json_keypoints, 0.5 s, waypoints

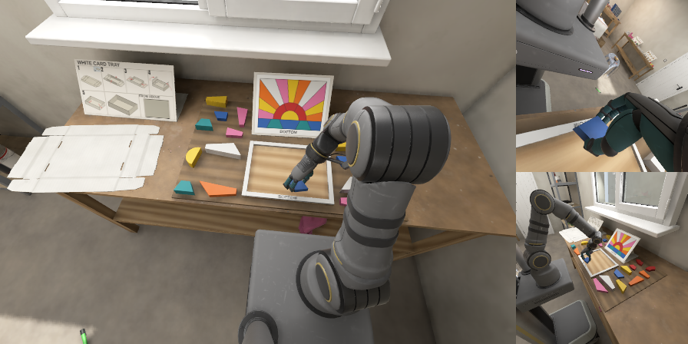R 329 71 87, 0 -1 -100, -60 80 -1, 35, tips 13 13 104, 18 60 105, 3 61 105. Base. Camera 7 165 692, 51 5 -86, 10 -100 0
{"arm": {"points": [329.4, 71.7, 206.9, 345.7, 48.9, 87.0, 313.0, 92.8, 86.7], "thumb": [13.0, 13.3, 104.3], "index": [18.2, 60.5, 105.5], "middle": [3.5, 60.7, 105.1]}, "base": [0.0, 0.0, 0.000]}

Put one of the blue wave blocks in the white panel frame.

{"arm": {"points": [337.3, 189.7, 196.7, 357.1, 186.9, 76.7, 317.7, 192.1, 76.7], "thumb": [13.8, 25.1, 102.8], "index": [17.9, 53.0, 104.1], "middle": [3.5, 56.9, 104.2]}, "base": [0.0, 0.0, 0.001]}
